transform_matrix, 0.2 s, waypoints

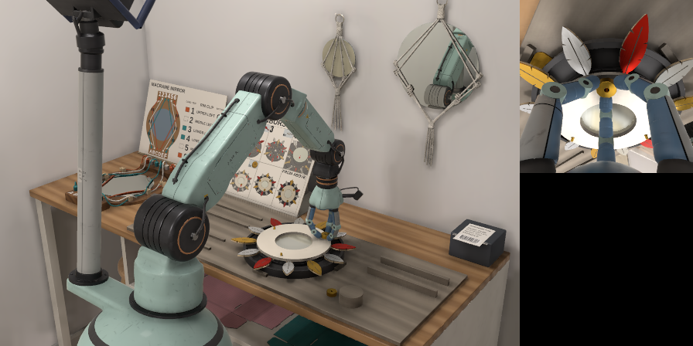R 552 3 68, 0 -1 -100, -98 -22 1, 21, tips 0 -18 147, 16 10 147, -17 9 147. Base. Camera -857 -932 950, 71 59 -38, 64 -77 -2
matrix: 0.218 -0.976 -0.005 0.552 -0.976 -0.218 -0.005 0.003 0.004 0.006 -1.000 0.068; gripper: 0.021; thumb: 0.000 -0.018 0.147; index: 0.016 0.010 0.147; middle: -0.017 0.009 0.147
base: 0.000 0.000 0.000

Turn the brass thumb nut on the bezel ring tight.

matrix: 0.440 -0.898 -0.003 0.552 -0.898 -0.439 -0.006 0.003 0.004 0.006 -1.000 0.068; gripper: 0.020; thumb: 0.000 -0.019 0.147; index: 0.017 0.010 0.147; middle: -0.018 0.010 0.147
